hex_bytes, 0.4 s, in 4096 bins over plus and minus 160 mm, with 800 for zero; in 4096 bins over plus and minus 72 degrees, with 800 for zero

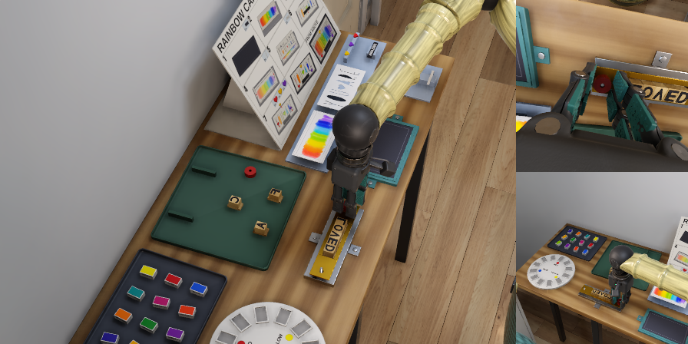R 147 1427 1096, 0 100 1, -50 1 -87, 28. Camera 1472, -2 77 64, 100 3 0

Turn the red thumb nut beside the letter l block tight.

8008017F77F780A502E4D
